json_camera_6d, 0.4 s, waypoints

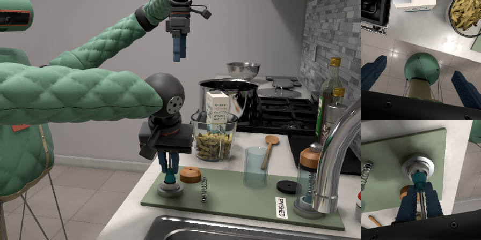R -24 110 799, 5 76 65, -99 -5 15, 15. L -1 -210 1123, -1 96 28, -16 27 -95, 110. Camera 1311, 1 -96 -28
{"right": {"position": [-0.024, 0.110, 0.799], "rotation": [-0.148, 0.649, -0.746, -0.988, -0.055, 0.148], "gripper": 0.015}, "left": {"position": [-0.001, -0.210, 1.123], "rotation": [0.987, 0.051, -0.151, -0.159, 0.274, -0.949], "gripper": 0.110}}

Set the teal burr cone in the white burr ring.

{"right": {"position": [-0.025, 0.128, 0.804], "rotation": [-0.148, 0.648, -0.747, -0.987, -0.054, 0.148], "gripper": 0.009}, "left": {"position": [-0.001, -0.211, 1.123], "rotation": [0.987, 0.050, -0.151, -0.159, 0.272, -0.949], "gripper": 0.110}}
